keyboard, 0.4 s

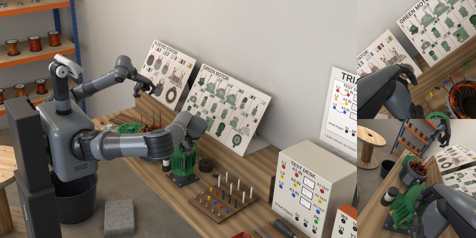R 34 1109 1703, 0 100 -1, -33 1 94, 4, tips 17 31 107, 25 61 109, 6 44 75, -13 40 67. L -174 1003 2076, 0 100 0, -79 0 -62, 28, tips 17 -16 108, 27 -78 109, 6 -44 75, -13 -40 66. Base. Camera 1292, 0 48 88, 100 0 0

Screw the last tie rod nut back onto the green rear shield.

R> a4 w1 i1 q43
